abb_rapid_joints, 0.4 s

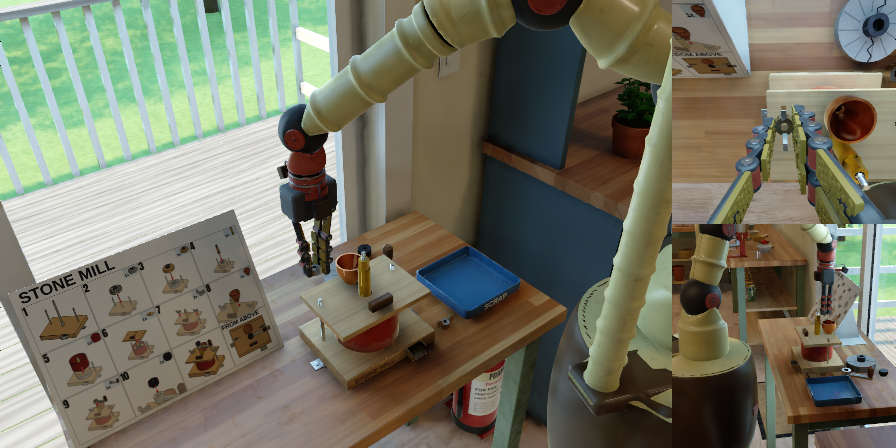R joints -58 21 29 80 0 50 -144, 361 540 206, 0 1 -100, 38 -92 -1, 17. Torso joints 262. Camera -508 666 892, 81 -16 -56, -23 -97 -5
MoveAbsJ [-58.5,20.8,28.7,79.6,0.0,50.0,-144.2], vmax, fine, tool0;
g_MoveTo 17.4;
Set_torso [261.5];

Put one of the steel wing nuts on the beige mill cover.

MoveAbsJ [-60.5,20.8,30.7,81.5,0.1,46.4,-166.9], vmax, fine, tool0;
g_MoveTo 9.5;
